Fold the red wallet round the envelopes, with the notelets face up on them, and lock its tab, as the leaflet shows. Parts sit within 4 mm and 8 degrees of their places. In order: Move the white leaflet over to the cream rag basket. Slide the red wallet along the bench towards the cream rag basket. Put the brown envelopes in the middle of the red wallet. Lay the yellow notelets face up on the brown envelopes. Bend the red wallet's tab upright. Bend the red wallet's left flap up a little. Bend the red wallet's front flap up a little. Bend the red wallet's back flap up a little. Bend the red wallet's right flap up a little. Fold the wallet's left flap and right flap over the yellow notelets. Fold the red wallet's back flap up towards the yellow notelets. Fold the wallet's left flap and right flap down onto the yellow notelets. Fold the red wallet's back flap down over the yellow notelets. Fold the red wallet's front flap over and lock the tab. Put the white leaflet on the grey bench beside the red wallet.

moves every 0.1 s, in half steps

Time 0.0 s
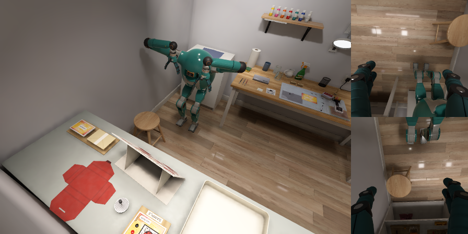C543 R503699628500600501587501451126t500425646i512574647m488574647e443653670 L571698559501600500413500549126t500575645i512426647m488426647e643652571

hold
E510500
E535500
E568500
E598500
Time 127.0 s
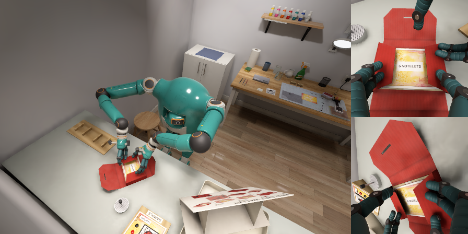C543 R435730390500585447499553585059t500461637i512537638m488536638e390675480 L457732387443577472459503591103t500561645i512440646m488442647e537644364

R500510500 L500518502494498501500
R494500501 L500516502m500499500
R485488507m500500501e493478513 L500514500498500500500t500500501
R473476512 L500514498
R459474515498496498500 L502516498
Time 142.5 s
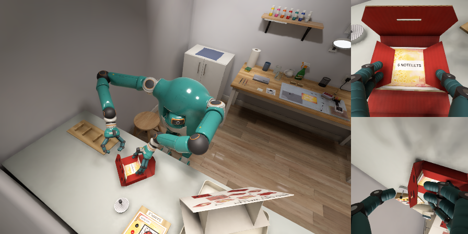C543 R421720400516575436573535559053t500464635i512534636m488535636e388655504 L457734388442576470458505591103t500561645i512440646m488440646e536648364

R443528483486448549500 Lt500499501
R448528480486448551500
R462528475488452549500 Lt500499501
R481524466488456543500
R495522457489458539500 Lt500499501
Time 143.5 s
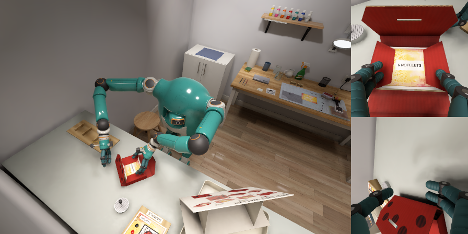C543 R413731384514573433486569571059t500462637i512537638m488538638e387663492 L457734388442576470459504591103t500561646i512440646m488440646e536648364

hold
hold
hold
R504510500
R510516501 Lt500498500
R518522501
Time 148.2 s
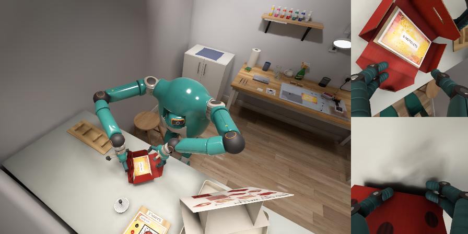C543 R438737388501600498449502586059t500462637i512537638m488538638e400660451 L484724394452586520438451562084t500551646i512451647m488450647e571635359

L520502500539490493500
R500502500 L514502501524494496500
hold
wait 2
Rt500499500
hold
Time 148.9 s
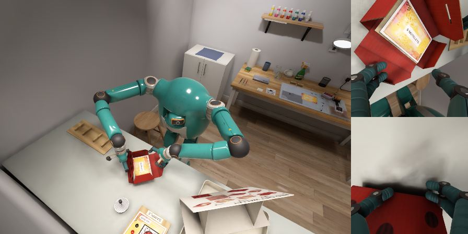C543 R438737388500600500449500586059t500462637i512537638m488538638e401659450 L486724394453582533434443548088t500553646i512448647m488448647e577640358

R502500502
hold
hold
Rt500500501
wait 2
R492498499 L498508502484508501500
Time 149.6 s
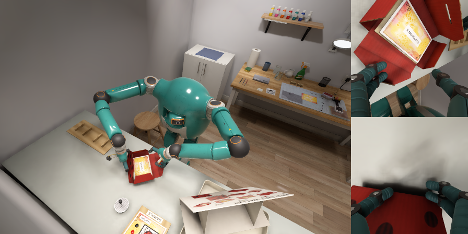C543 R438737388500600500449500586059t500461638i512537638m488538638e400659450 L486724394453582533434443548088t500553646i512448647m488448647e577640358

R480494498t500500499 L494518501464520501500
R467490505496502500500 L492522503452528502500
R463488513492506497500 L492526503446530504500e456504498
R458486525488512495500e469482556 L492530505439532505500e454532494
R448484544478522494500 L490534503431536506500
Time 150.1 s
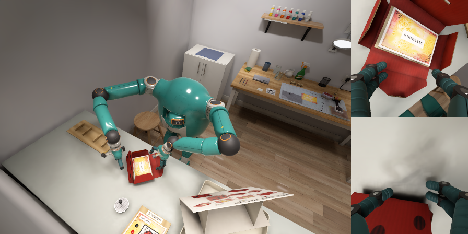C543 R430735391502600495453506588059t500461637i512537638m488538638e396657458 L485731395456590506451471582088t500553646i512448647m488448647e565639358

R439482563469528491500 L488534501429536506500
R436484573465532489500 L488534503445528506500
R448486570467532489500 L492532503465518505500
R483494557469530491500 L498532500
R514504545471528492500 L500528498
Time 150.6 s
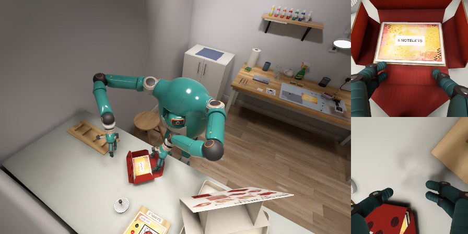C543 R418731407504593464481536591059t500461637i512537638m488538638e387652493 L483740395451585480471506596088t500553646i512448647m488448647e552650358

R533508541473526492500 L494518498500498500500e486512503
R535510535475522492500 L486516497498494498500
R524506520482514495500 L472516496498492498500
R509502507492508497500 L462516495500488498500t500499500m500501500
R502500500 L454514496500486498500m500502500
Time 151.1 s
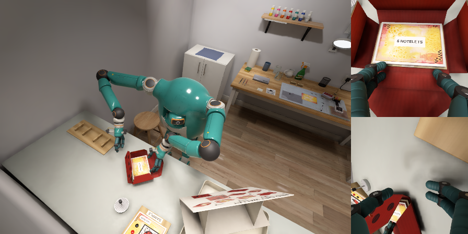C543 R425732414501585447498553585059t500461637i512537638m488538638e388653503 L478740394451584478467506594091t500555645i512447646m488445646e547651359

L448514494498484498500t500498500m500504500
L452514494500486498500
L462514495500490498500i500502500m500504500
L476514496498492498500m500504501
L486514497m500505501e479504510
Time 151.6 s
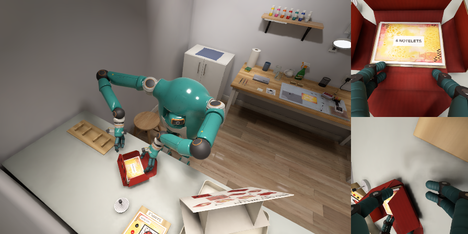C543 R425732414501585447498553585059t500461637i512537638m488538638e388653503 L468740394453584473458506591089t500553645i512447646m488447646e538653362

Lt500499501
hold
Lm500505501
hold
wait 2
R496500498 Lt500499501
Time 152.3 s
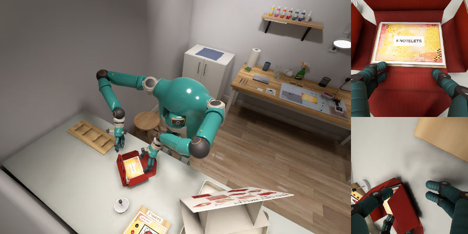C543 R425732414501585447498553585059t500461637i512537638m488538638e388653503 L467740394453584473458506590089t500553645i512448646m488447646e538652363

Lm500505502
Lm500506502
R498502498
hold
hold
L498508496
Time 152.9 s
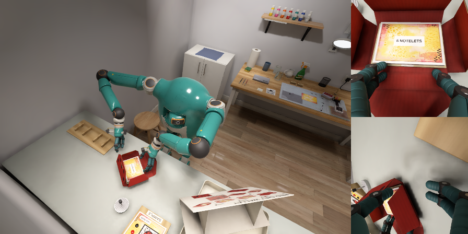C543 R424732414501585447498553585059t500461637i512537638m488538638e388653503 L467740394454584472457506590088t500553646i512448646m488447647e538652363

L500498496t500501501i500498501m500504501
L507482487508500499500t500507500i500492500m500497500
L518466473520502500500t500508500i500493500m500494500
L534458459534502501500t500506499m500491499
L545460445544504500500
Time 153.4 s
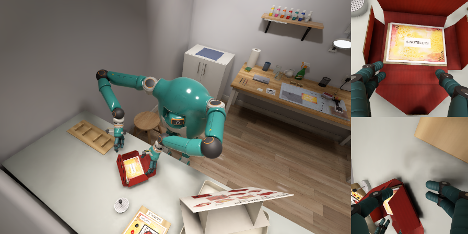C543 R424732414501585447498553585059t500461637i512537638m488538638e388653503 L473734387454588488458490590101t500561646i512441647m488443647e550646359

R502502498 L539464441546506502500m500496499
R504502494 L521470446542504503500e579476496
R505502490 L506478448538502503500e561512493
R507504487 L494484447538504501500e545552488
R514504479 L475490440542504501500e517580487
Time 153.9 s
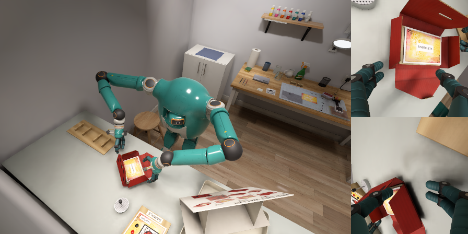C543 R426732411501585447498553585059t500461637i512537638m488538638e387654501 L475727373453585522461457582103t500561645i512441647m488441647e571645357

R520502472 L456492444540506503500
R521504470500498500500 L447498463528504502500
R518508473 L447506482514502501500
R514504479t500500501 L453506490
R511502485 L466506495
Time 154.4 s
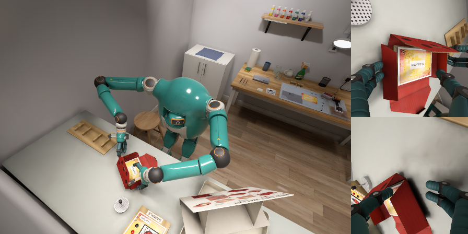C543 R430733404501585447497553585059t500461637i512537638m488538638e387659492 L463727366452579538464443573103t500561645i512441647m488441647e562659356

L484504499
hold
hold
Rt500499500
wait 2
R502502502
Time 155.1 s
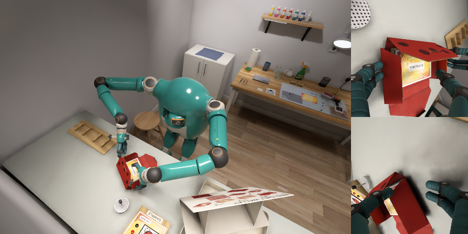C543 R431733404501585447497553585059t500461637i512537638m488538638e387659491 L462727365452579538463443574103t500561645i512441647m488440647e560659356

hold
Lm500501500
hold
hold
hold
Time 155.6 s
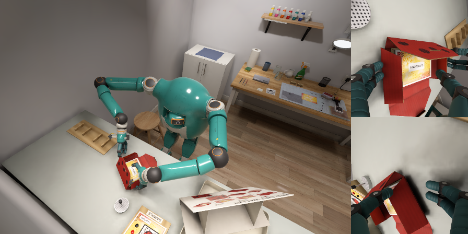C543 R431733404501585447497553585060t500461637i512537638m488538638e387660491 L462727365452579538464443574103t500561645i512441647m488441647e560659356

R498496504 L513498489t500493500i500507500m500507500
R497490510 L528494478t500487500i500512500m500512500
R497484514e501478512 L544492478498498500500i500512500m500512500
R499480514500498504500 L557494489498496500500t500492500i500511499m500511499
R506472504501494514500 L571496512494492500500t500496500i500505500m500505500
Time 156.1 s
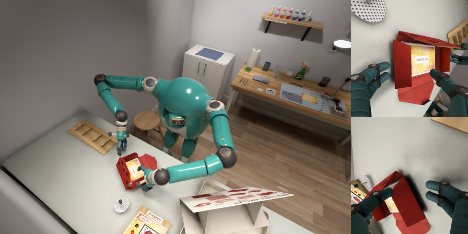C543 R430730407500585447495553585060t500461637i512537638m488538638e387656494 L472726362451580535462444574077t500548645i512455646m488454646e568658356

R516468495504490524500 L581498535490488497500t500496500i500504499m500504499e582452505
R523464490504486528500 L581500545486488497500t500504500i500504499m500504499e575446510
R523466490504486530500 L568504546484490499500t500495501i500509499m500510499e555444515
R519470490504490526500 L535508543476494498500t500497499i500500499m500500499e513442511
R517478489504492520500 L505514539470500498500t500493500i500503500m500503500e473448506
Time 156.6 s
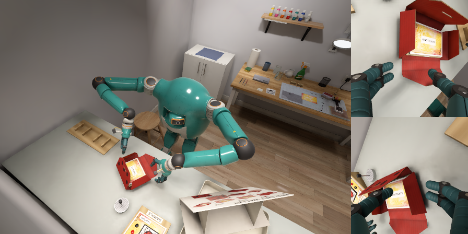C543 R435721404485585449473546585060t500461637i512537638m488538638e388654482 L488727373450585517455458579067t500545645i512460645m488461645e584644358

R515484489503492518500 L489520539466502497500t500499499i500496500m500496500
R518484481501492516500 L483518537462502499500t500500499e452498496
R524494472503494514500 L481524541460502499500e453544488
R527496462503494516500 L477524536458502501500m500498500e445562487
R532500454503492518500 L469526532458502501500e426558492
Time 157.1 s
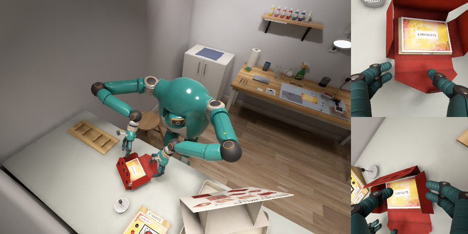C543 R441718397475583449461539583060t500461637i512537638m488538638e392655467 L483733382451586487457489590069t500544644i512458645m488458645e570647356

R536500449503492518500 L459530529460502501500e408554500
R539502445503492518500 L460534521468500501500e413548507
R539506445501492518500 L467534513478500500500
R526520454501494514500 L482530504488500501500
R509538467 L494528501
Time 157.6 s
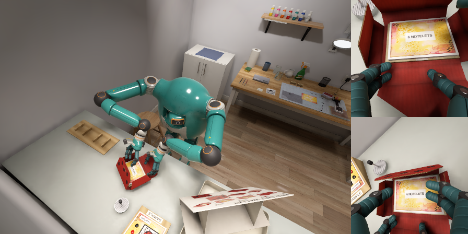C543 R449721384466579449450531581060t500461637i512537638m488538638e403658447 L475740386450581469457508590069t500543644i512457645m488457645e551659358

R496552476500498502500 L500520500
R490558481 L502522498500500496500
R483548491
R476534502 Lt500503501
R469518515 Lm500502501
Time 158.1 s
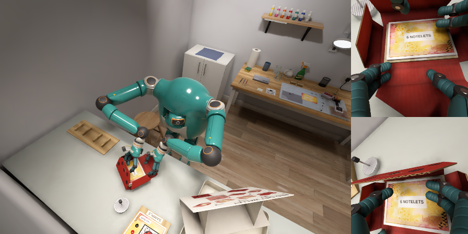C543 R445733382467579448449531580060t500461637i512537638m488538638e403666447 L475740386449581470458507590068t500542643i512457645m488456644e552659358

R464510523e477492532 Lt500504501
R464504525
R464502523 Lt500505501
R468504519
R471508514 Lt500505502m500502502
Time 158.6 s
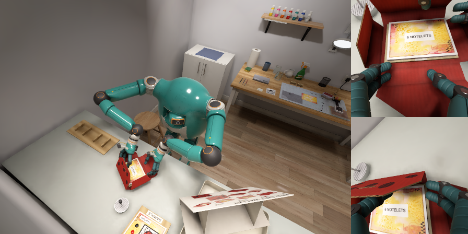C543 R436734388467579448449531580060t500461637i512537638m488538638e397664456 L475740386449581470458508590068t500543643i512457645m488456645e552660358

R478512504
R482518499 Lt500506502
R490518495 L502522496m500502501
R495514494
R501508492 Lt500506501
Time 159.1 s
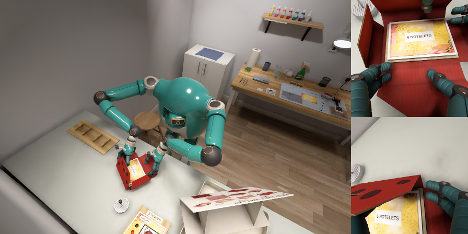C543 R433738388467579448449531580060t500461637i512537638m488538638e396666459 L475740386449581470458507590068t500543645i512457645m488457646e552659358

R505504492
R507502493
R507500493 Lt500507500
R506500495
R506500495
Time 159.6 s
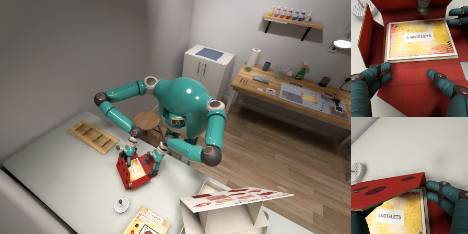C543 R435738387467579448449531580060t500461637i512537638m488538638e397667457 L475740386450581469458508590069t500544644i512457645m488458645e552659358

R504500496
R498496500m500499500 Lm500500501
R496488502
R496482504 Lm500499500
R500482502
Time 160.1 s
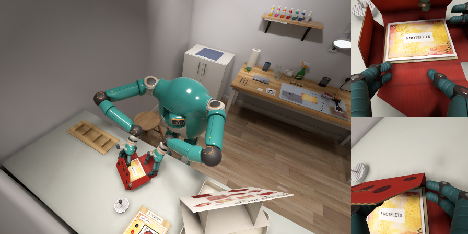C543 R436735387467579448449531580060t500461638i512537638m488538638e397665457 L475740386450581469458508590069t500544644i512457645m488458645e552659358

R502482500e500482496
R502488498
Lt500507501m500499501
R498500500
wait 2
Lm500498501
R496502498
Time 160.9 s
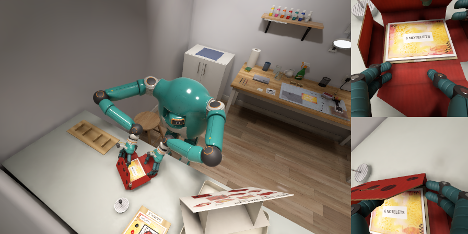C543 R436733387467579448449531580060t500461637i512537638m488537638e397663456 L475740386449581470458507590069t500544644i512457645m488458645e552659357

R496502496
hold
hold
hold
R503504490507498507500
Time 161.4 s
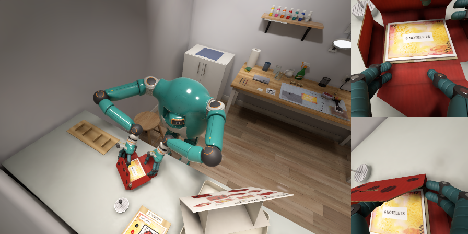C543 R436733387467579448449531580060t500461637i512537638m488537638e397663456 L475740386450581470458508590069t500544644i512457645m488458645e552659357

R507508483517494511500 Lm500497501
R514512473527490516500
R513514469531488519500
R507514466530488521500
R497514468527490518500
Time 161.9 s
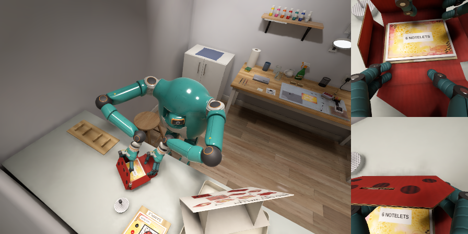C543 R438736381458583463440504580060t500461637i512537638m488537638e406662443 L475740386450581470458508590069t500544644i512457645m488458645e552659357

R490514473521492512500
R484512479513496507500
R483514485506498504500 Lt500506501
R485514489
R491516493 Lm500496501
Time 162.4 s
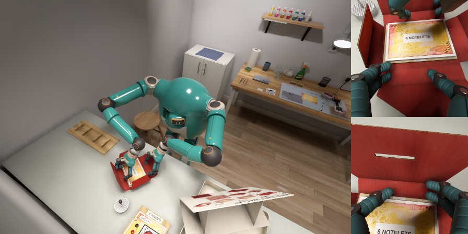C543 R435739376453583471437491577060t500461637i512538638m488537638e410662438 L475740386450581470458508590069t500543644i512457645m488457645e552659358

R496518498
R502516500
R504510500i500500501
R506506502 Lt500507500
R506506504
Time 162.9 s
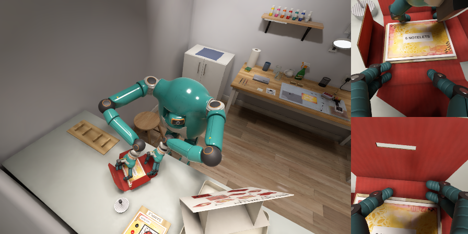C543 R435742376453583471437491577060t500461637i512538639m488538638e410664438 L475740386450581470458508590069t500543644i512457645m488457645e552660358

R504506504
R504506502
R502504502i500500499
R500500500t500500499m500501500
R496494498
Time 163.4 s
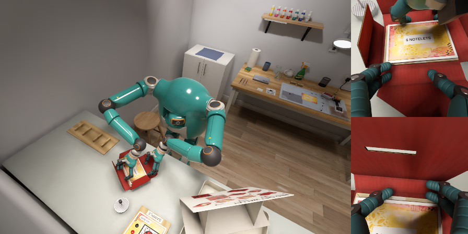C543 R436742377453583471437492577059t500461637i512537638m488537638e410664438 L475740386450581469457508590069t500543644i512457645m488457645e552660358

R494488498
R500482498 Lt500506501
R508480503t500500501
R522482506
R529484508
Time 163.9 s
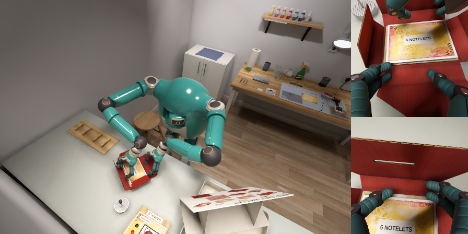C543 R437737377453583471437492577060t500461637i512537638m488538638e410662438 L475740386450581469457508590069t500543644i512457645m488457645e552660358

R531488509e513488487 Lm500495500
R524492506
R514498501
R504502500
Lm500496501
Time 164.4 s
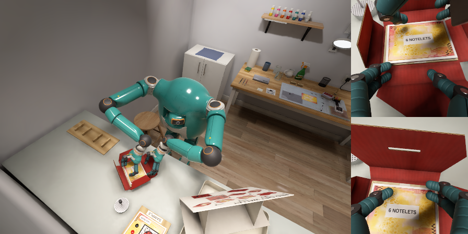C543 R444735379453583471437492577060t500461637i512537638m488538638e413660435 L475740386449581470458507590069t500543644i512457645m488457645e552660358

hold
R498502500498500498500
R495498510489504489500
R490494521478510478500
R485492533468514469500 Lt500507501
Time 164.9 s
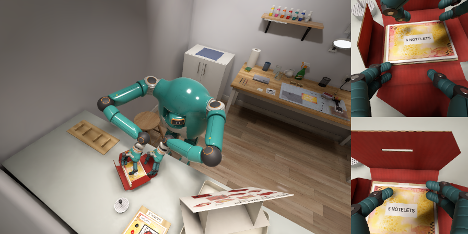C543 R443734381459584465439503579060t500461637i512537638m488538638e408660440 L475740386449581470458508590069t500543644i512457645m488457645e552660358

R487492539465514465500
R504496545472512474500
R526502546483506485500
R537510541493502493500 Lm500496501
R537514535e509516489
